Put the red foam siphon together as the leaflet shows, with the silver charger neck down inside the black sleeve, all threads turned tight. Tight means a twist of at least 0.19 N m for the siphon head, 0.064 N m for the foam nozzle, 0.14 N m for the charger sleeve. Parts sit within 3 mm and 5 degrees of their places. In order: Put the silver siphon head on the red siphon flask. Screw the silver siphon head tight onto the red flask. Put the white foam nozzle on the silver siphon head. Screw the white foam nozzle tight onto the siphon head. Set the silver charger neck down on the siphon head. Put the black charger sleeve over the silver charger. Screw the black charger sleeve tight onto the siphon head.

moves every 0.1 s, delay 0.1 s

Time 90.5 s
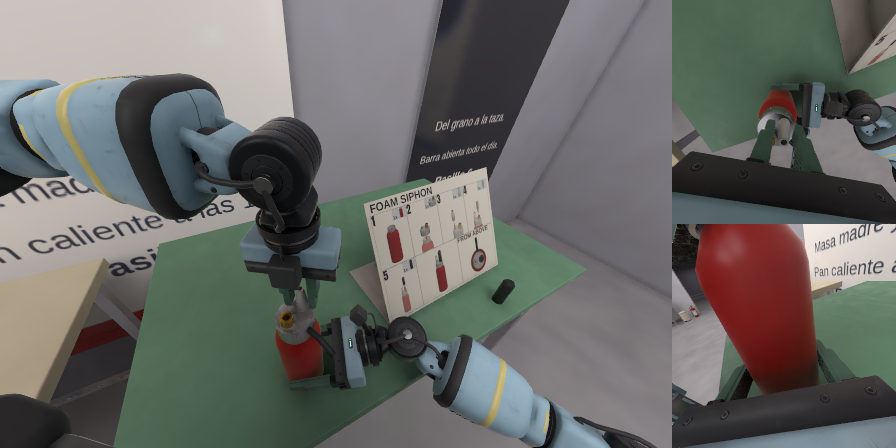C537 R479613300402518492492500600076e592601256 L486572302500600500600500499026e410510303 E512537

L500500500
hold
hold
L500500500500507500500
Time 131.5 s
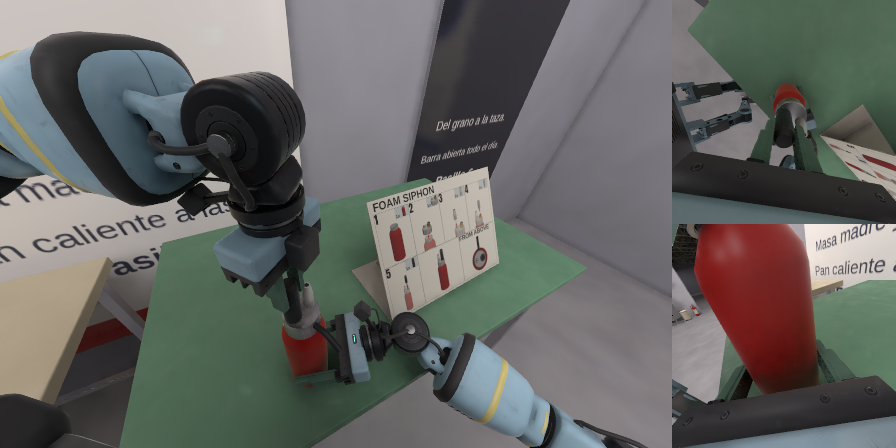C537 R481614301402519491491500600076e592602254 L483563298500600501545499589025e407513303 E512537

L500500500500527500500
L500500500500541501500
L500500500500552501500
L500500500500557500500e502510504
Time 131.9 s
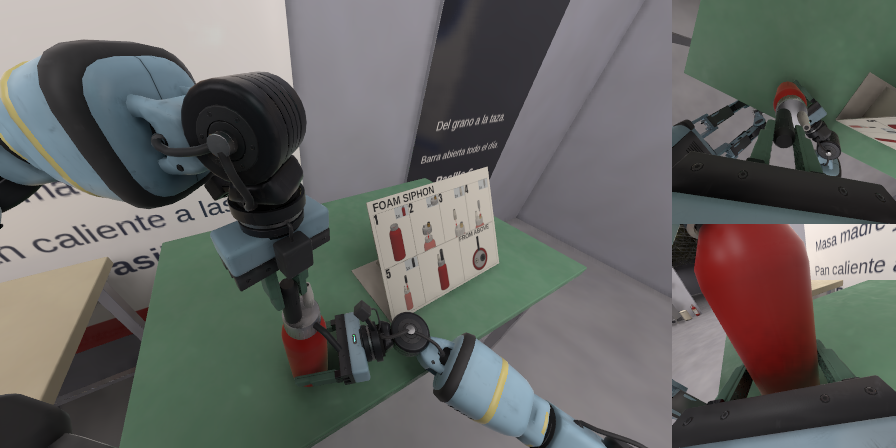C537 R481614301402519491491500600076e592602254 L483563298500600500581500559025e407516305 E512537

L500500500500558500500
L500500500501558500500
L500500500501558500500
L500500500501557500500
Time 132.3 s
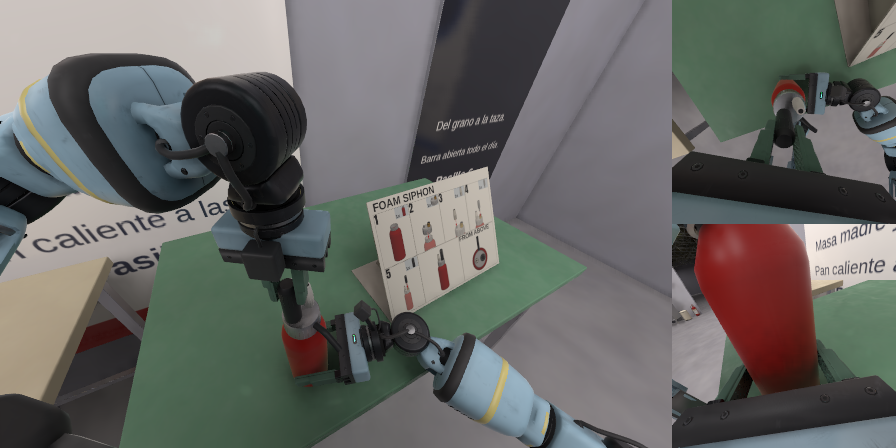C537 R481614301402519491491500600076e592602254 L483563298500600500594500466025e408523307 E512537

L501500500500555500500e502508503
L501500500500542500500
L500500500500495500500
hold
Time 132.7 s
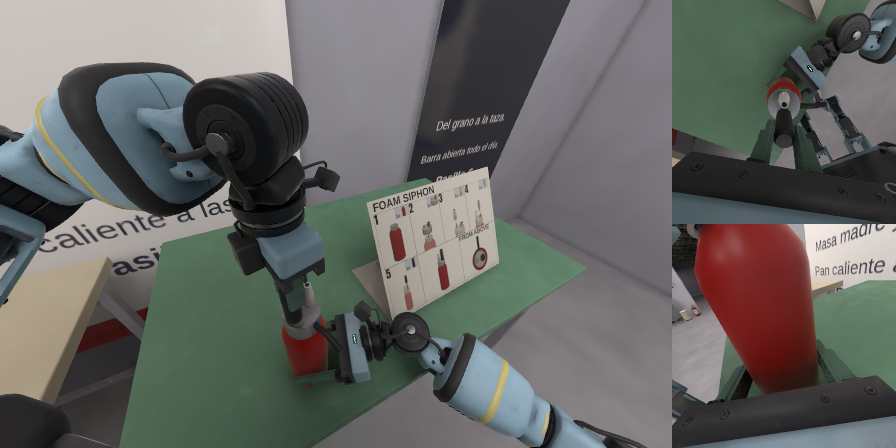C537 R481614301402519491491500600076e592602254 L483563298500600500570500428025e409525308 E512537

hold
hold
hold
L500500500500513500500
L500500500500528500500
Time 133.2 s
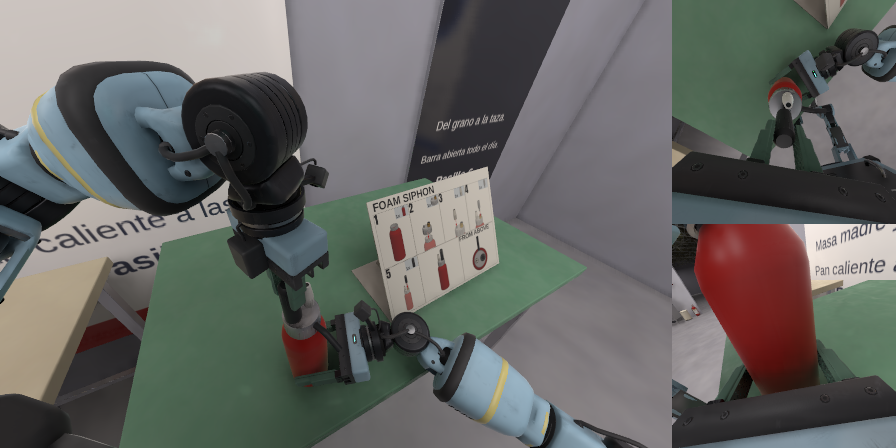C537 R481614301402519491491500600076e592602254 L483563298500600500575500434025e409524308 E512537

L500500500500542500500
L500500500500551500500
L500500500500555500500
L500500500501556500500e504511503
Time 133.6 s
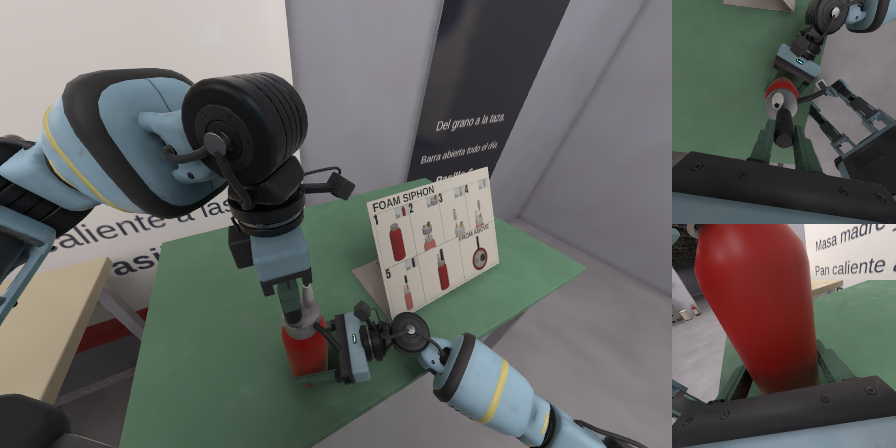C537 R481614301402519491491500600076e592602254 L483563298500600500516500401025e411530310 E512537

L500500500501556500500
L500500500500556500500
L500500500500556500500e504508502
L500500500500556500500
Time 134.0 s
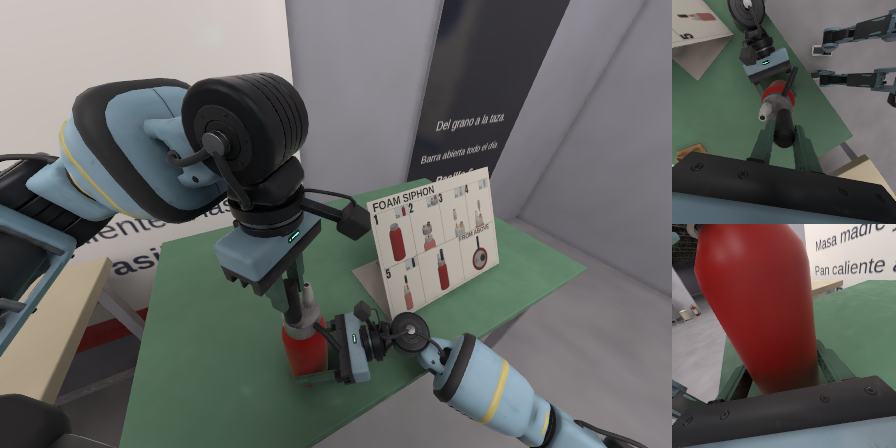C537 R481613301402519491491500600076e592602254 L483563298500600500437500422025e412535311 E512537

L500500499501554500500
L500500500500553500500e501501500
L501500500500553500500e499496499
L500500500500554499500
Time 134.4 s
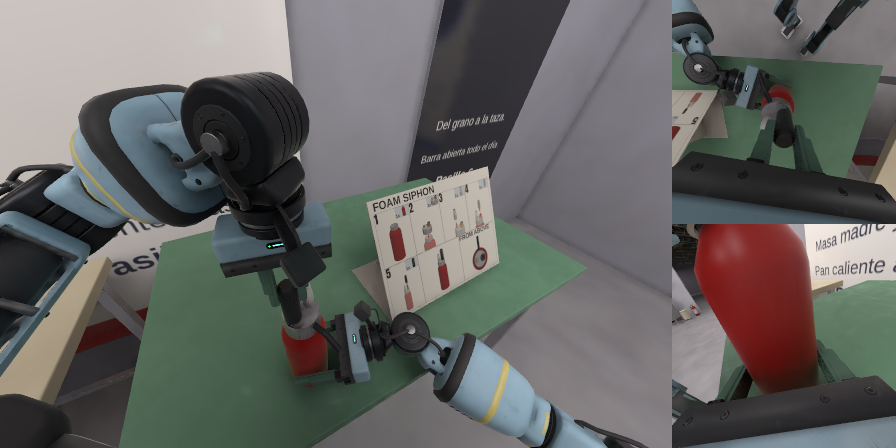C537 R481614301402519491491500600076e592602254 L483563298500600500402500483025e413537311 E512537

L500500499500554500500e499499500
L500500499500553500500e498495499
L500500500500553499500
L500500500500555499500
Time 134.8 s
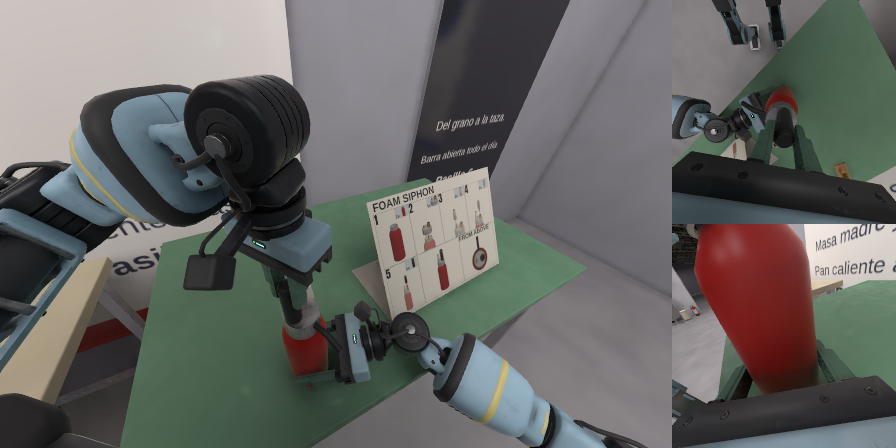C537 R481614301402519491491500600076e592602254 L483564298500600500419500559025e413536311 E512537

L501500500500549500500e500502501
L501500499500539500500e493484497
L500500499500525499500e490484496
L500500500500511499500
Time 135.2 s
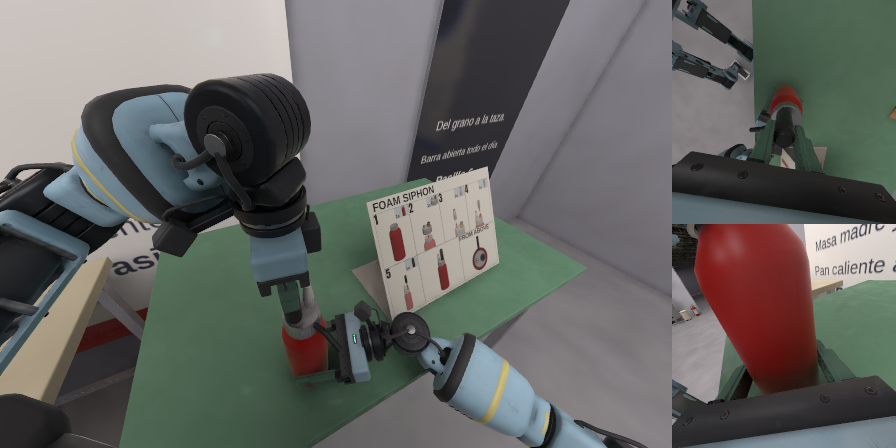C537 R481614301402519491491500600076e592602254 L483563298500600500477500597025e413535311 E512537

L500500500
hold
L500500500500500500510
hold
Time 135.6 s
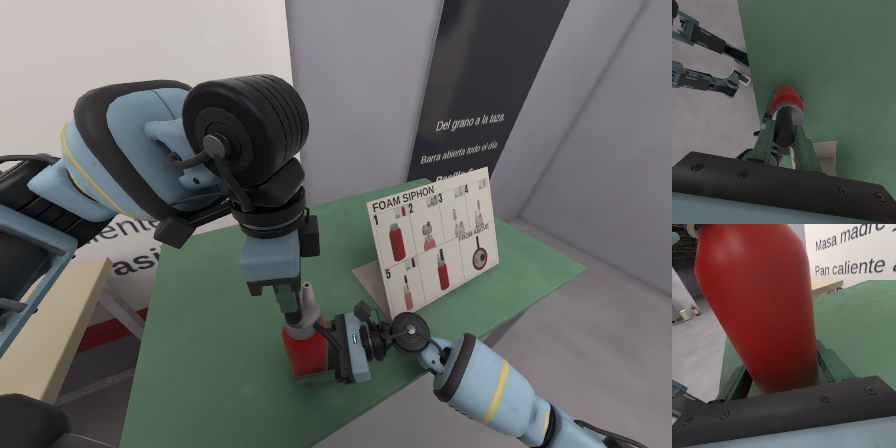C537 R481614301402519491491500600076e592602254 L483563298500600500487500599025e412533310 E512537

hold
L500500500500491500500e494488497
L500500500500477500500e493480495
L499499499500464500500
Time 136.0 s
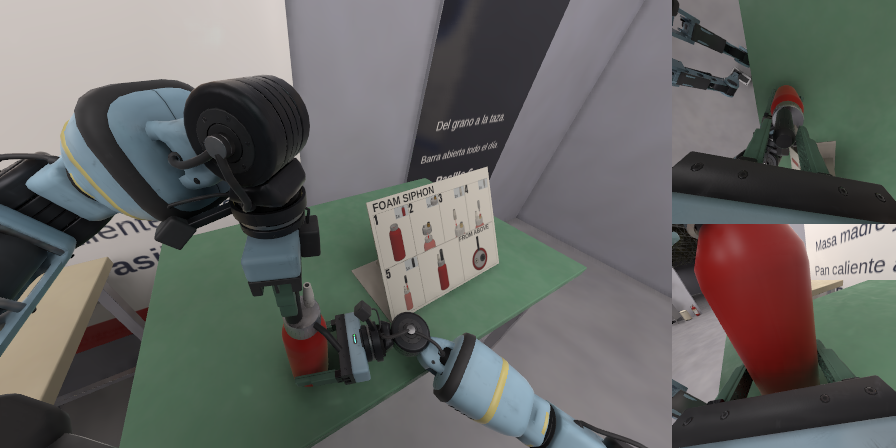C537 R481614301402519491491500600076e592602254 L483563298500600500477500597035e410529309 E512537

L499499500500455500500e498495499
L500500500500449499500
L501500500500446499500
L500500499499444500500e496488496
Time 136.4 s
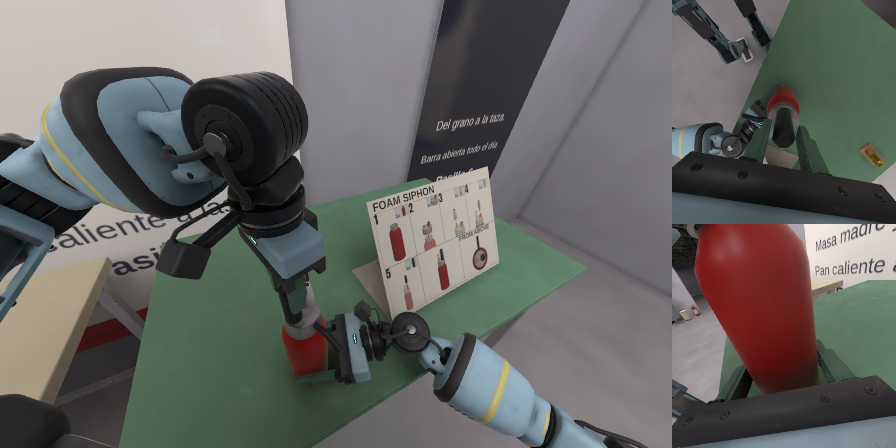C537 R481613301402519491491500600076e592602254 L483563298500600500420500560035e409526308 E512537

L500500500499443500500
L500499500500443500500
L500499500500444500500e498488496
L499500500500444500500
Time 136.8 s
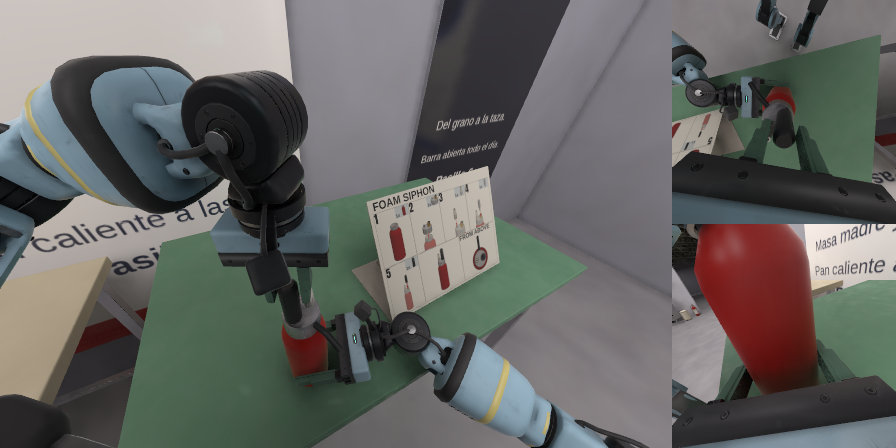C537 R481613301402519491491500600076e592602254 L484563298500600500401500490035e409522307 E512537

L500500500500443500500e496487495
L500500500500443500500
L500499500500444499500
L500500500500444499500e497485493
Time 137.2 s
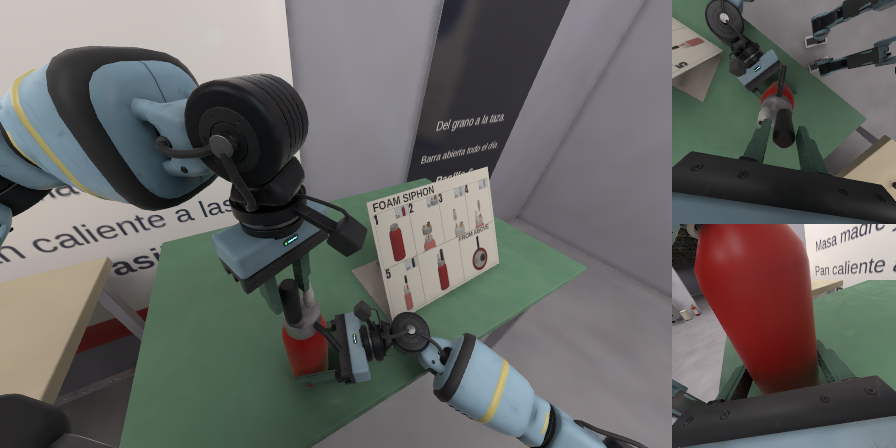C537 R481614301402519491491500600076e592602254 L483563298500600500451500413035e407516305 E512537

L500500500500443500500
L500499499500443500500
L500500499500444500500
L500500500500444500500e499486493
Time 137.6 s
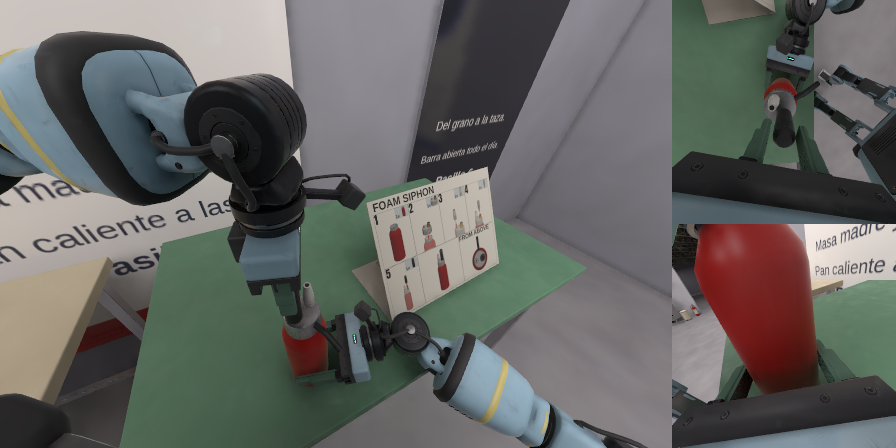C537 R481614301402519491491500600076e592602254 L483563298500600500523500403035e407511303 E512537

L500500500500443500500
L500499500500443500500
L500500500500444500500e500485492
L500500500500444500500
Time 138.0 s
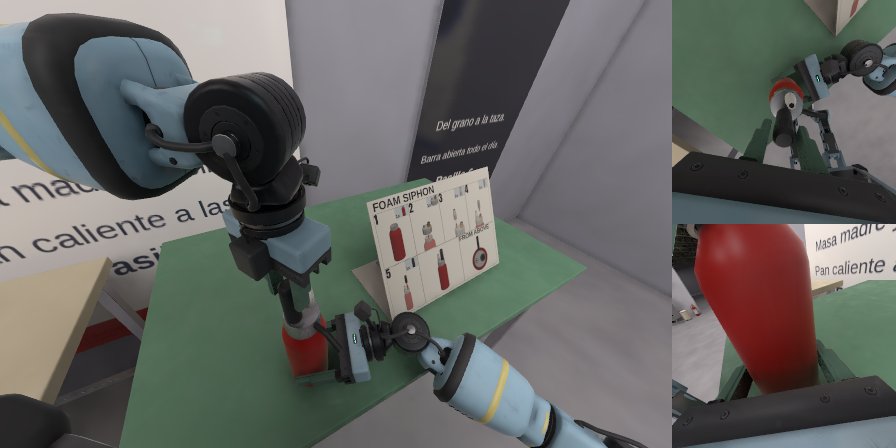C537 R481614301402519491491500600076e592602254 L483563298500600500588500453035e407506300 E512537

L500499500500443500500e500483490
L500500500500451499500
L500500500500467500500e499499499
L499500500500482500482
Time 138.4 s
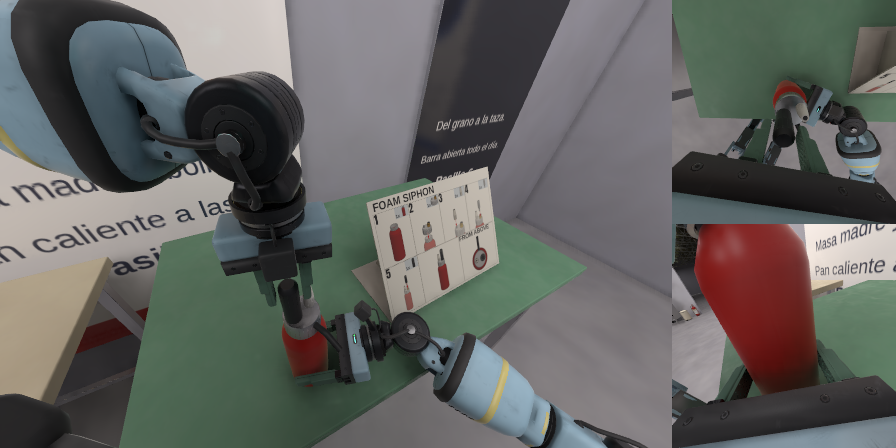C537 R481614301402519491491500600076e592602254 L483563298500600500593500537035e407499296 E512537

L500500500500493500500e499505503
L500500500500498500500
L500500500
L500500500500506500500e499507504
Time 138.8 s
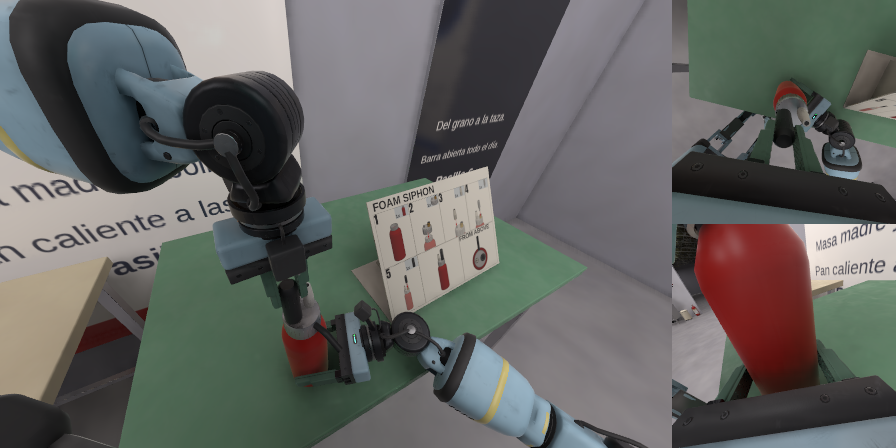C537 R481613301402519491491500600076e592602254 L483563298500600500588500547025e407501297 E512537

L500500499500518500500e499515509
L500500500500532500490
L500500500500545500500
L500500500500552500500
